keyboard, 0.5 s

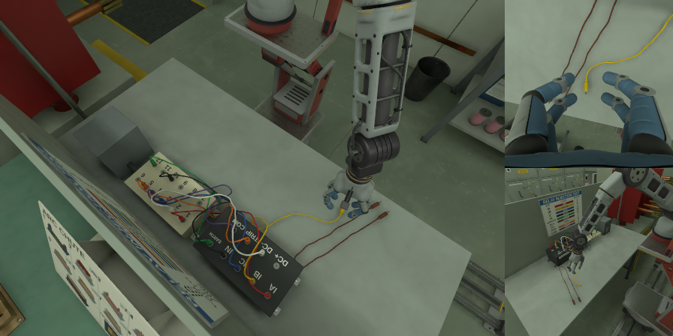R 269 700 239, 5 98 -17, -87 13 48, 40, tips 18 -28 147, 18 28 147, -18 28 146, -18 -28 146. Base. Camera 830, 1 89 45, 100 -1 0

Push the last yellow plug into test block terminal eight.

> d29 f69 w4 i8 e2 j3
